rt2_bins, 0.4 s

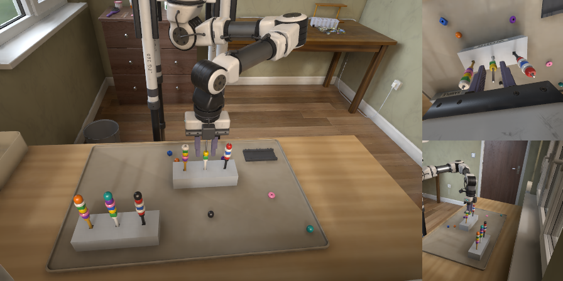R 661 33 897, 0 0 -100, 0 100 0, 32. Base. Camera 1180 -34 1366, -76 12 -63, 11 99 5

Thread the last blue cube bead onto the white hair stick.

0 94 114 131 128 129 150 181 128 128 128
